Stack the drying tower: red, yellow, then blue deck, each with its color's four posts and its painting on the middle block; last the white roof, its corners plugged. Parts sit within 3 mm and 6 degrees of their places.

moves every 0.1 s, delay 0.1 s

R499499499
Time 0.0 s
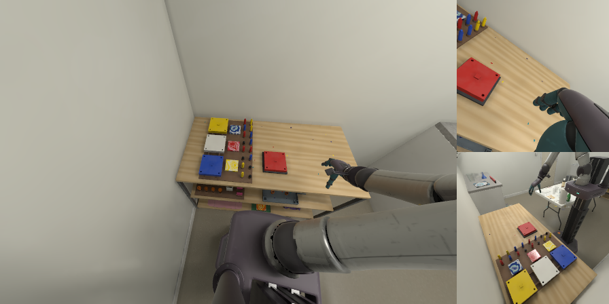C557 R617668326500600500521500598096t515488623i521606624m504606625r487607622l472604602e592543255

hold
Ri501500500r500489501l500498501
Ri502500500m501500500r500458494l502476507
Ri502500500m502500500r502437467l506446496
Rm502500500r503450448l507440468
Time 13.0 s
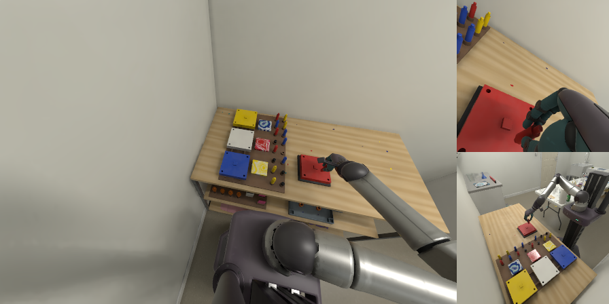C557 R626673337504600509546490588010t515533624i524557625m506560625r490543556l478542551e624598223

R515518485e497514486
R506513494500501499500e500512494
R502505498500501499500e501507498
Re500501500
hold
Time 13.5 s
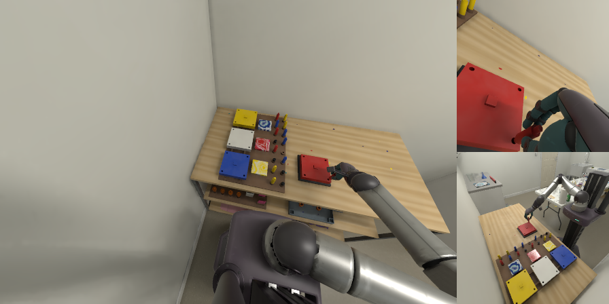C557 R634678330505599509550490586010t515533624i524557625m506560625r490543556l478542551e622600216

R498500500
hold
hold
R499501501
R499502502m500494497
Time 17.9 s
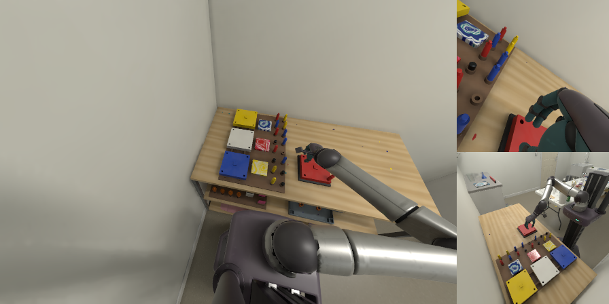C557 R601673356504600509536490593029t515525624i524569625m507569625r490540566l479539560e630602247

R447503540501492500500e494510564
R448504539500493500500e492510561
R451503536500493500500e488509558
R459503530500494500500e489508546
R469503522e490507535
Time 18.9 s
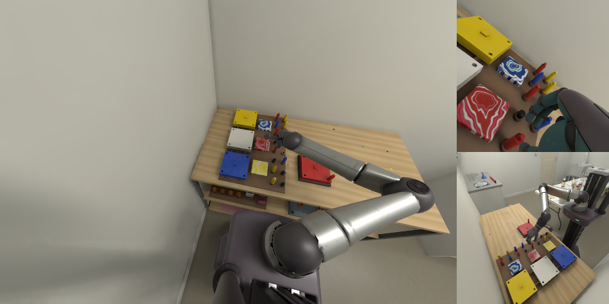C557 R571676379502599510522490597029t515525624i524569625m507569625r490540566l479539560e626608282

hold
hold
R500499499
R501499499
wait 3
R499509499
R498520499t500504500i499495500m500495500
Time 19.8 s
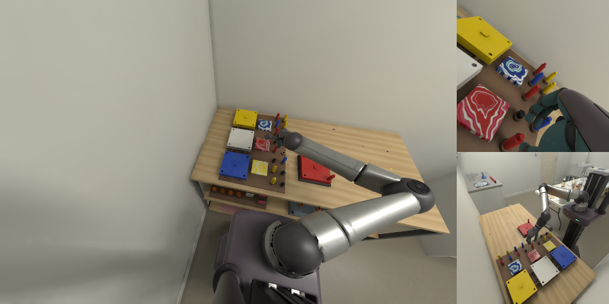C557 R572676379502599510522489597029t515525624i524569625m507569625r490540566l479539560e626608282

R498529499e500521504
R499530499t500504500i500495500m500495500
R499521499t500504500i500495500m500495500
Ri500495500m500495500
R499503499t500503500i500495500m500495500
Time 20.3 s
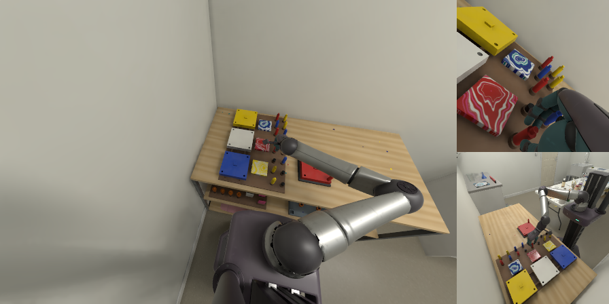C557 R571686378502599510522490597018t515530624i524563625m507563625r490540566l479539560e626615283

Rt500504500i500495500m500498500
Rt500499500i500495500m500501500
Rt500501500i500499500m500498500
Rt500505499i499498499m499496499r500500499l500500499
Rt501509497i499497498m499495498r500500497l500500497
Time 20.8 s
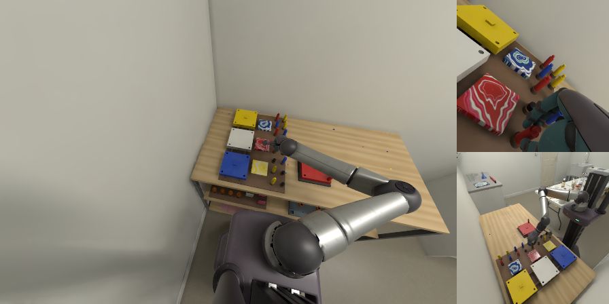C557 R571687378502599510522489597013t515531624i524557626m507560626r490540566l479539560e626615283

Rl501500497
Rt501509498i499495499m500495498r500500497
R500492499r500500497l501501498
R500481499l500500498e501488497
R510472496500501500500r500500497l500500498e504481488
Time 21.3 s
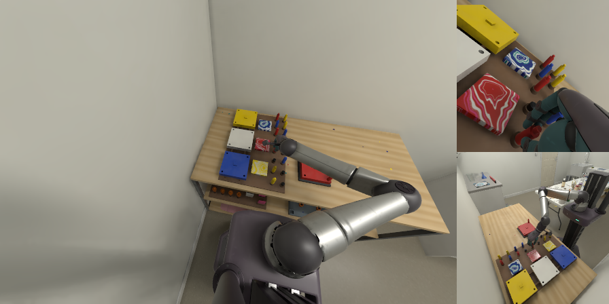C557 R571687378502599510522490597011t515532624i523557626m506559625r490540562l479539556e626615283

R527469492500503500500t500509497r500500497l500500498e507478476
R546474487500505500500t500510497m500495498l500501498e510479463
R559482483500506500500t500511497i499495498m500494498r500501497l500501498e511483454
R566490481500507500500t501512497e509487452
R568493480500507500500l500501499e507490452
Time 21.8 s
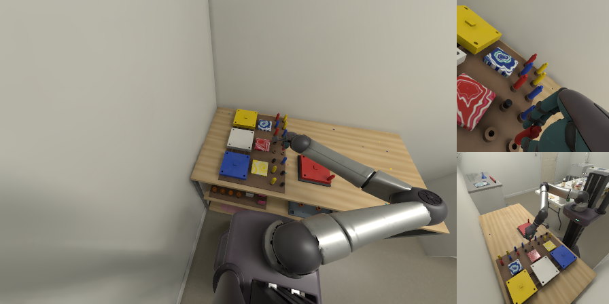C557 R584677375503599510526490596010t515533624i523557626m506559626r490541558l479540553e629607273

R568495480500507500500r499501499l500501499e504490456
R568494480500507500500m499493497e502490459
R568494480500508500500e500490464
R567495480500508500500r500501499e499492467
R567496480500508499500e498493472
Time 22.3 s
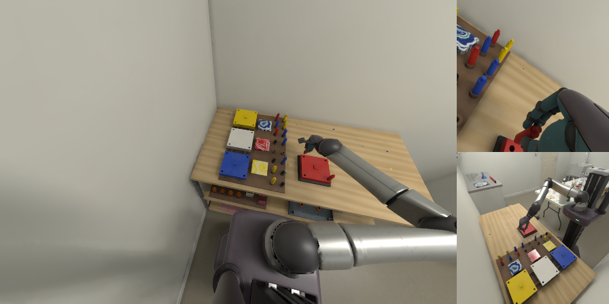C557 R613674367503599510536490593010t515533624i523557626m506559626r490542556l478541551e630603254

R566497481500507499500e498495476
R557503483500506499500e499501482
R540514488500504500500e501510489
R522518492500503500500
R509513497
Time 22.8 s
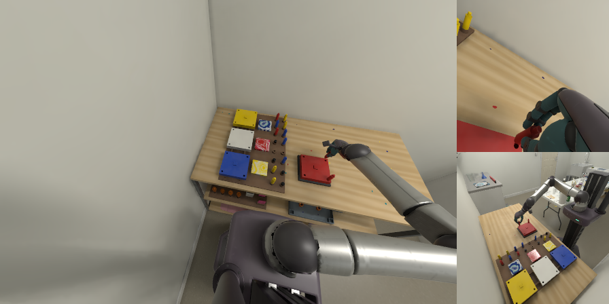C557 R638675360505599509545490589010t515533624i523557626m506559626r490543556l478541551e630602244

hold
hold
R498499499
hold
hold
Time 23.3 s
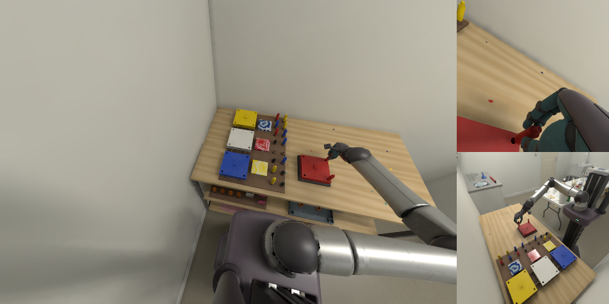C557 R641679359505599509546490588010t515533624i523557626m506559626r490543556l478541551e630604244

R498500500
R498502501
R498503501
R498504500
R499504499
R499506499
